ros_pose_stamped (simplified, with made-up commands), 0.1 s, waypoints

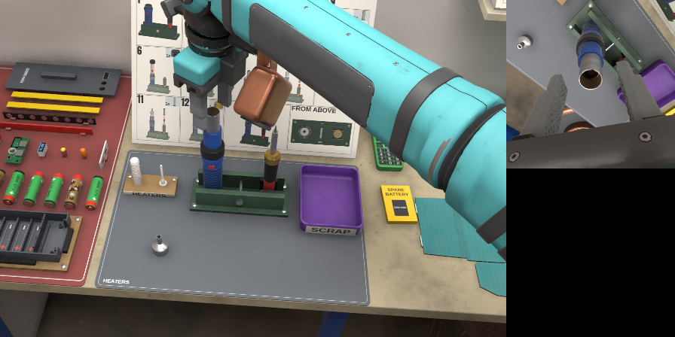R 793 30 216, 0 0 -100, 33 -95 0, 50. Camera 291 372 814, 49 -42 -77, -60 -80 5
pose: {position: {x: 0.7927, y: 0.0299, z: 0.2156}, orientation: {x: -0.986, y: -0.165, z: 0.002, w: 0.002}}
gripper: {position: 0.0496}

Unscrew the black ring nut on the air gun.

pose: {position: {x: 0.7927, y: 0.0290, z: 0.1628}, orientation: {x: -0.985, y: -0.175, z: 0.002, w: 0.000}}
